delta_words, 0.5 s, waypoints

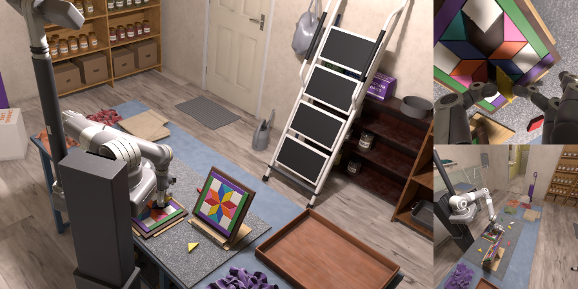R -175 1365 1495, 1 100 7, 5 -7 100, 27, tips 0 -28 158, 30 110 167, 0 22 160, -30 111 168. Base. Camera 1435, 3 57 82, 100 -6 0

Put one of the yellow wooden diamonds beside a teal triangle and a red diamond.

R left 9 down 12 near 21 ccw 2 close 15t500502499i500500500m500497498r500500500 B500500500
